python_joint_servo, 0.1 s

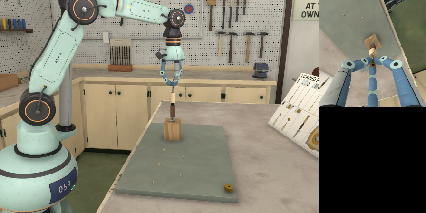R joints -45 17 79 -6 79 -87, 371 345 1183, 0 -1 -100, -67 74 -1, 8, tips 0 -11 146, 10 6 146, -12 7 146. Torso joints 286. Base. Camera 753 -739 1397, -36 89 -27, 93 38 0
arm.servo_j([-0.778, 0.297, 1.379, -0.097, 1.377, -1.518])
arm.gripper.move(0.008)
arm.move_thumb(0.000, -0.011, 0.146)
arm.move_index(0.010, 0.006, 0.146)
arm.move_middle(-0.012, 0.007, 0.146)
torso.move(0.286)
base.move(0.000, 0.000, 0.000)

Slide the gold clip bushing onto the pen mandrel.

arm.servo_j([-0.777, 0.298, 1.384, -0.097, 1.372, -1.518])
arm.gripper.move(0.000)
arm.move_thumb(0.000, -0.006, 0.144)
arm.move_index(0.004, 0.004, 0.143)
arm.move_middle(-0.006, 0.003, 0.142)
